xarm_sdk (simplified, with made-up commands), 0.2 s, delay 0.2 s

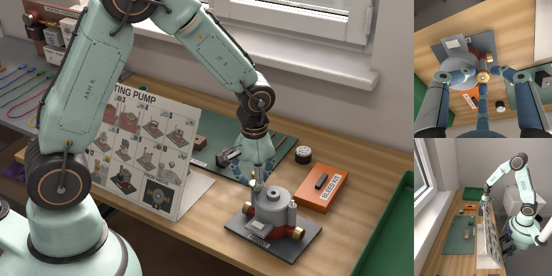R 330 -234 132, 0 1 -100, 74 68 0, 33, tips 0 -24 146, 21 12 146, -22 13 147. Base. Camera -443 -704 936, 63 50 -59, 57 -82 -7
arm.set_servo_cartesian([329.7, -233.7, 131.6, 179.8, -0.2, 132.6])
arm.set_gripper_position(200)
arm.move_thumb(0.0, -24.3, 146.5)
arm.move_index(21.2, 12.3, 146.5)
arm.move_middle(-21.8, 12.7, 146.9)
base.move(0.0, 0.0, 0.0)

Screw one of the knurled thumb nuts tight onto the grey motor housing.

arm.set_servo_cartesian([329.6, -233.6, 131.5, 179.7, 0.1, 158.8])
arm.move_index(21.4, 12.3, 146.0)
arm.move_middle(-21.9, 13.1, 146.4)
base.move(0.1, 0.0, 0.0)
